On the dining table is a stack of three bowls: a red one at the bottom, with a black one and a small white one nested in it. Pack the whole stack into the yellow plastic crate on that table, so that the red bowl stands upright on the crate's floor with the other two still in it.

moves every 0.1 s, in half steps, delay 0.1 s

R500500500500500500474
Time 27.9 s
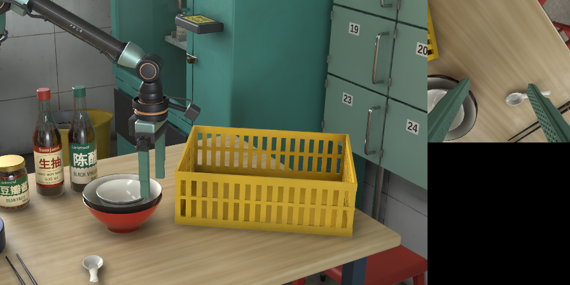C522 R471651571501600500474500403080

R491502510501500498500
R476506522499498496500
R458512537499494491500
R444518549500494487500
R438520555501492485500
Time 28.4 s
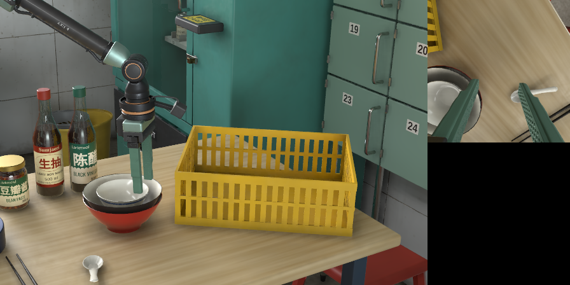C522 R464653576506600500477501403054

R434524558501492484500
R440526556501492484500
R447528552503492484500
R458528543502494486500
R470526532504496489500
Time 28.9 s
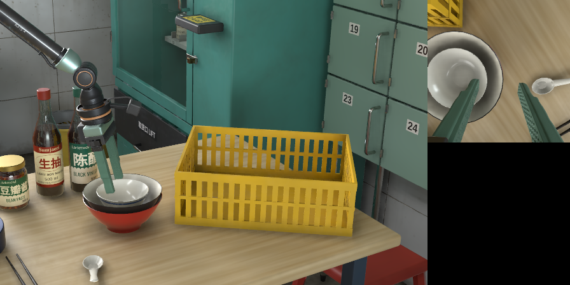C522 R448660590522598502485506401054

R482518522502498492500
R492508510501500496500
hold
hold
R502502501
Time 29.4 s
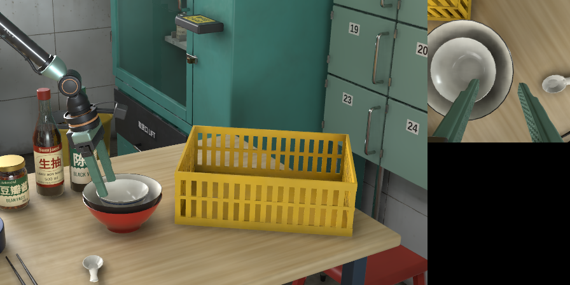C522 R445663593527596504486508401054

R508510496501500498500
R513518494499500496500
R514528496
R513534500501500498500
R512532502501500496500
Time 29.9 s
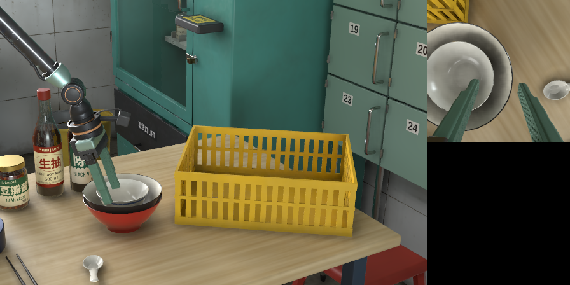C522 R448668593529596504486508401054

R510526503
R507518504501498498500
R506510508501498498500
R504504514501500496500
R502500520503500497500
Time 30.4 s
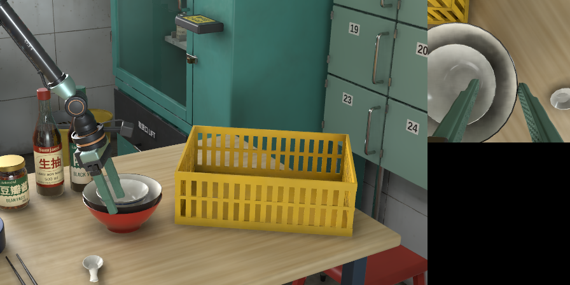C522 R450673594531595505487509401054

R504498527503500497500
R507498536506500496500
R507498549509502492500
R508496559511502491500
R507496563512502489500
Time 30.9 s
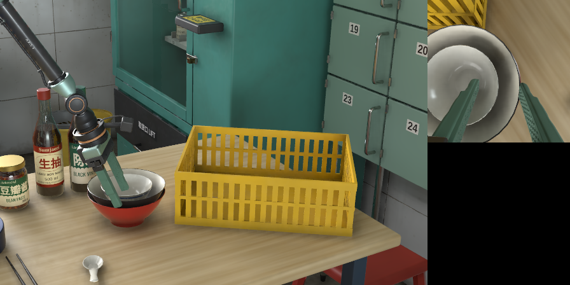C522 R451673604536593510487515402054

R508496566514502490500
R508496566513500492500
R508496564513500494500
R506498559509500499500
R505498550506500502500
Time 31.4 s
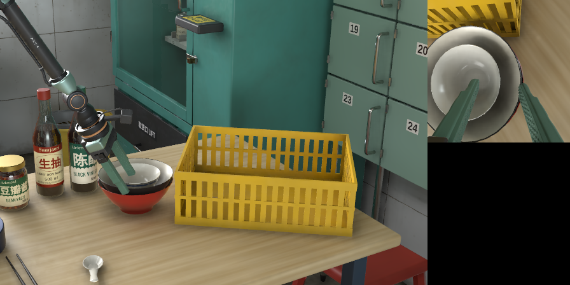C522 R454672620543588519487527405054

R504498539504500501500
R502496526504500501500
R498486508502502501500
R495472496502506501500
R487460489507516504500
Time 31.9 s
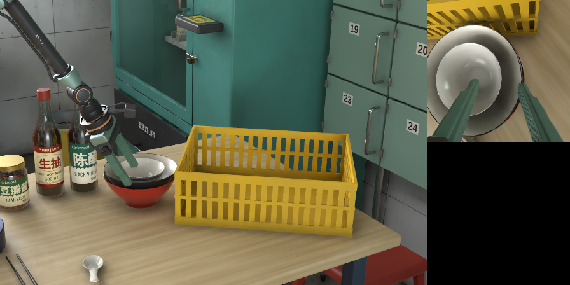C522 R454670626541588522486530406054

R476458490511528510500
R466474500516536516500
R463492511519540519500
R463506517519544519500
R465512518519544519500
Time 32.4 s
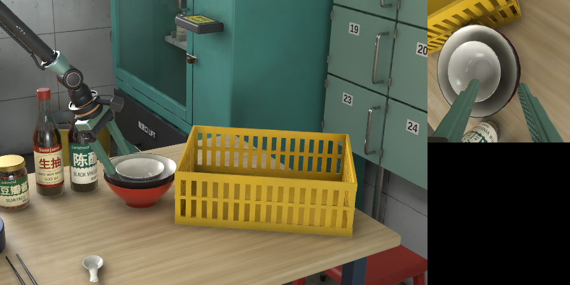C522 R447663626537590522455538419054

R467514517517542518500
R472512514514536515500
R477512511511528512500
R484510510508520509500
R492504506503512505500
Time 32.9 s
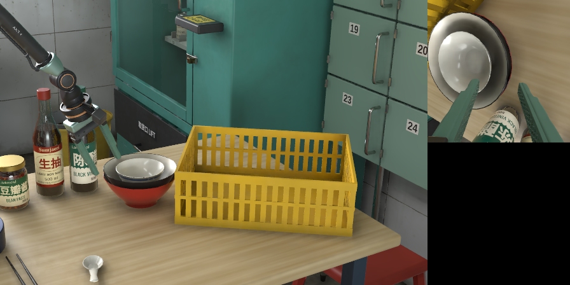C522 R439666630532592522427539444054

R497500501501504503500
hold
hold
R509504497501502498469
R518508491501504496500
R513514492501504498500
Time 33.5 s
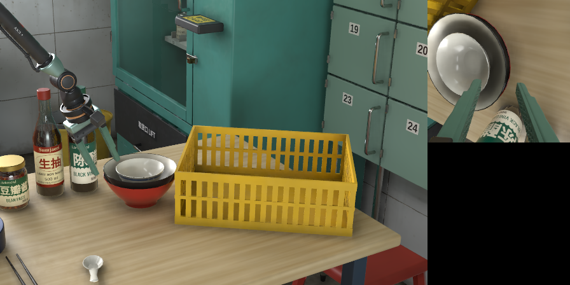C522 R440667630532592522424539448033

R505518497
R500518500
R498518499
R497520497499500504500
R495520496
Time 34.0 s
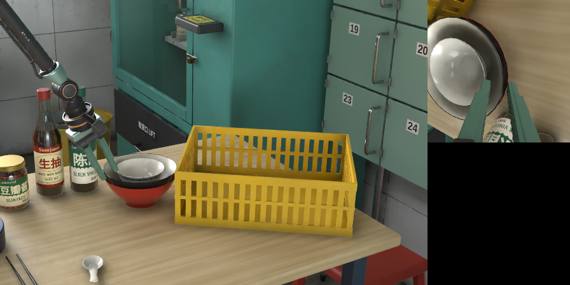C522 R441672629532592521423539449023

R500520500
R505518504501500498500
R511516506504500495500
R511516506504500493500
R509512505
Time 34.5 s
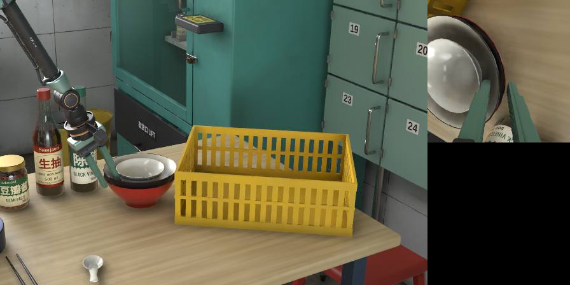C522 R442677629534591522424540450023

R505508504501500496500
R503504503
hold
R500500500500500500500
hold
R500500500500500500477
R502500501
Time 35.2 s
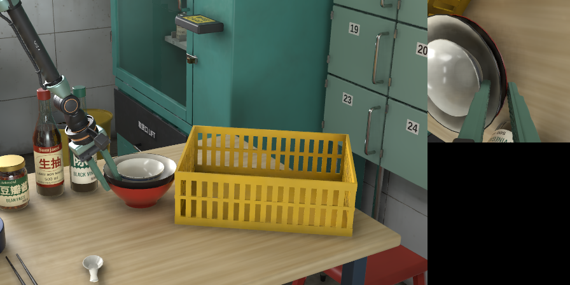C522 R443679630536591523424543450023

R504500501
R503498503
hold
R497504501
R499502502
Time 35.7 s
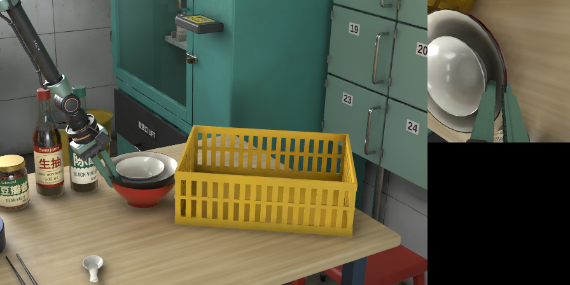C522 R444678631537590524425544450007

R504498508500500500500
R508494513503500497500
R510478522506498494500
R507460530508496490500
R510442528508494488500
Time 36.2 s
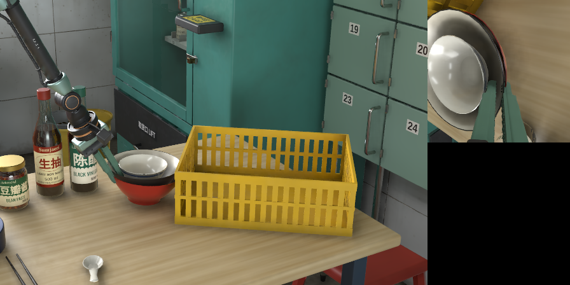C522 R446675634539588527427547450007

R510434520508496490500
R509440511
R505452504504500495500
R504472501
R502488501
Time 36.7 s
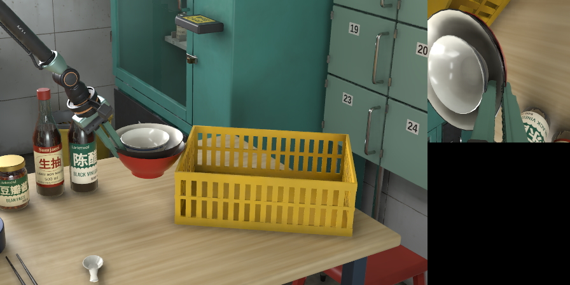C522 R447661637543585531431552450007

hold
hold
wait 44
R503474499
R509450499
R523432499503504497500
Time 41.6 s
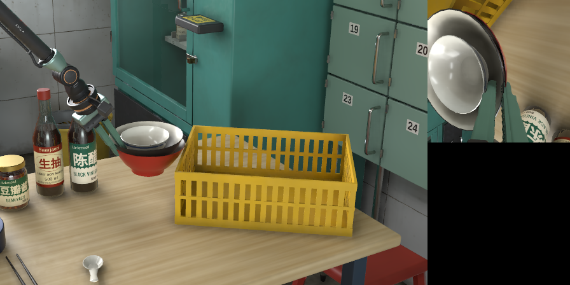C522 R447659637542585530431552450007

R539426496503508497500
R563428493503512497500
R583440491501514496500
R596456489501514496500
R605470488502514494500
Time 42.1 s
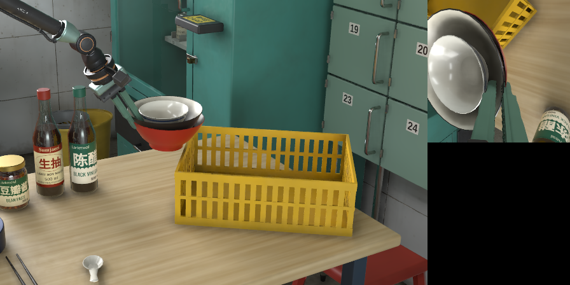C522 R460642636544586527426552456007

R607482489502514494500
R609490489502514494500
R609498488501512496500
R607504487501512496500
R605512488502510494500
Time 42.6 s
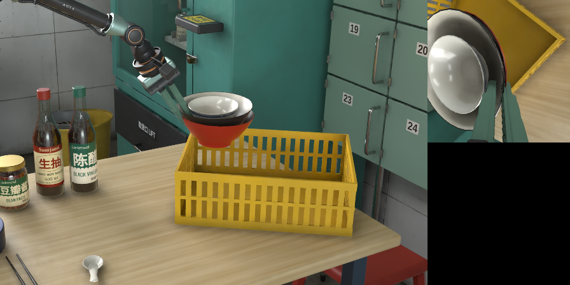C522 R489638633548586521422552466007

R602520489502510494500
R589542491502508494500
R571564494502506494500
R544584495
R520594498
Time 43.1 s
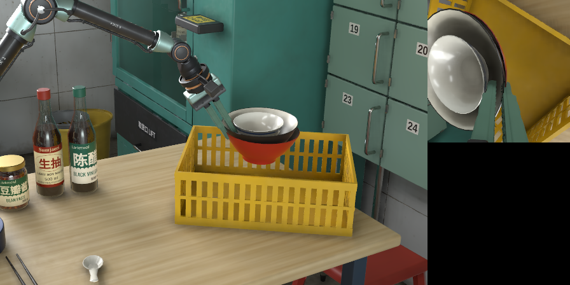C522 R513649631550585517419552473007

R506592500
R503580499
R502560501501500498500
R500544500
R502526501
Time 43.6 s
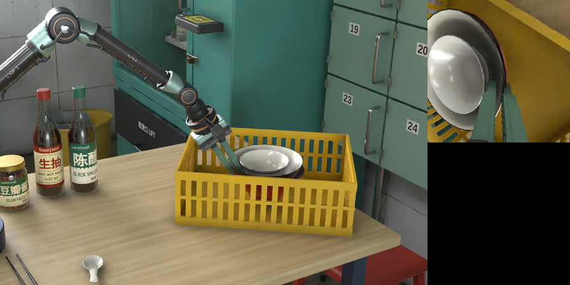C522 R516672630550585517419553473007

R500516500
R500510500
R501506498
R501504498
hold
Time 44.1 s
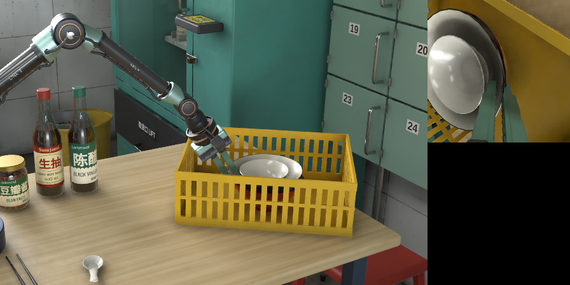C522 R516677630551585517420553473007

hold
hold
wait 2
R497500503
hold
hold
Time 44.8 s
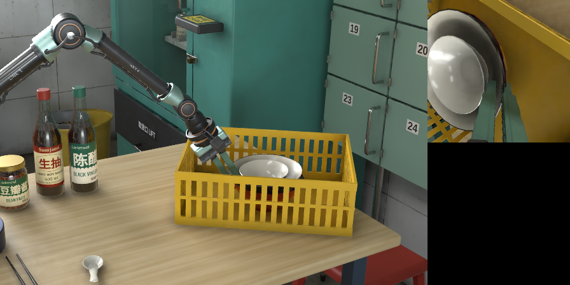C522 R516677630551584517420554473006

R499500504
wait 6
R499500504500500500511
R499498504
hold
hold
hold
hold
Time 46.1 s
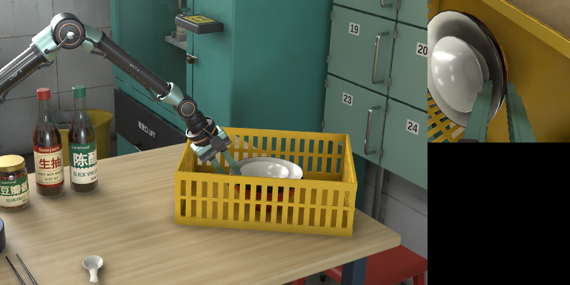C522 R516677630551584517420554473017

hold
R498498499
R496496499
R496492499
R492482498
R485472495
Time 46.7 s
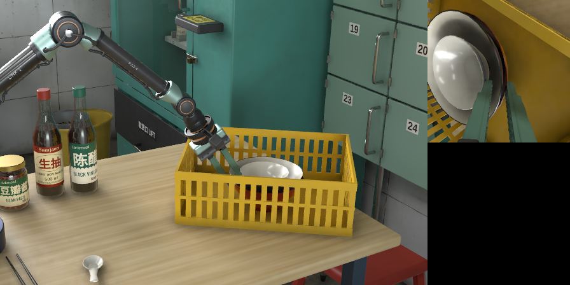C522 R515675630551584517420554473017

R481460494
R479448493
R481442494
R487440496
R492454498
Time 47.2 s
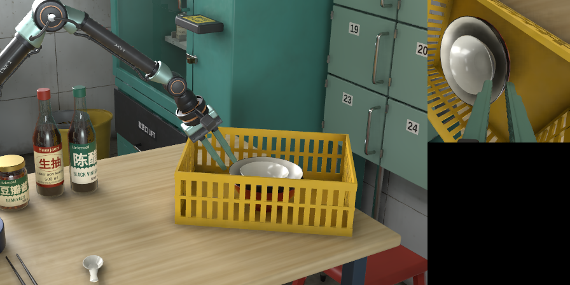C522 R510662629551584517420554473017

R496480499
hold
R500500500
hold
R494488498500500500540
R481470494500500500540
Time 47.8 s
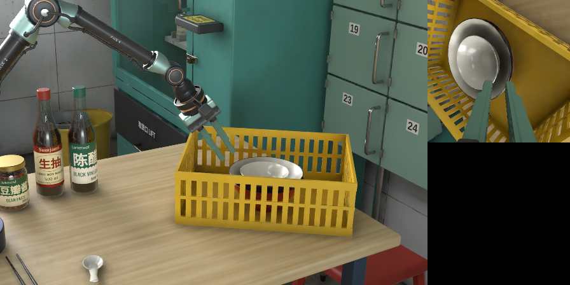C522 R510658628551584517420554473017

R470452490500500500540
R464438488500500500540
R462438488500500500523
R468448489
R479466493
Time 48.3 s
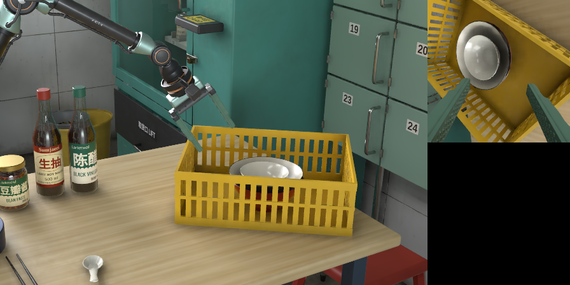C522 R502645626551584517420554473080

R490486497
hold
hold
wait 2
R502498501
hold
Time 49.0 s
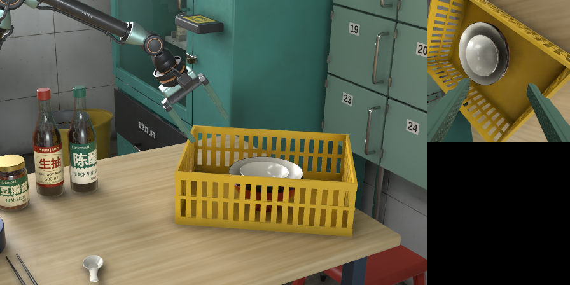C522 R499641625551584517420554473080

hold
hold
hold
hold
hold
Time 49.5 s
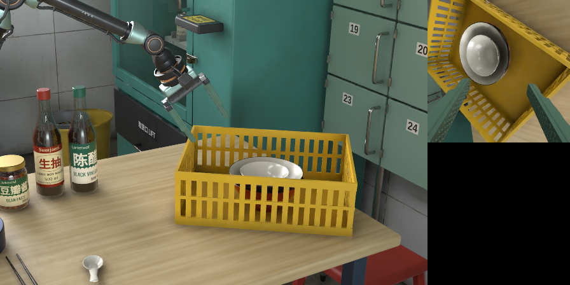C522 R499640625551584517420554473080

hold
hold
hold
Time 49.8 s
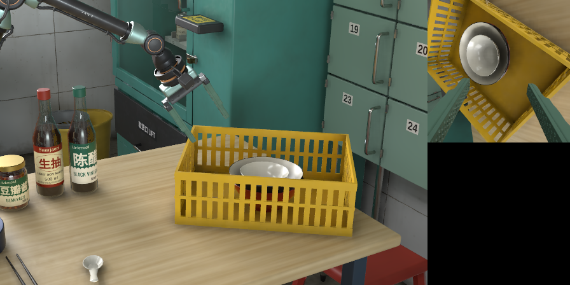C522 R499640625551584517420554473080

hold
hold
hold
hold
hold
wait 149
done
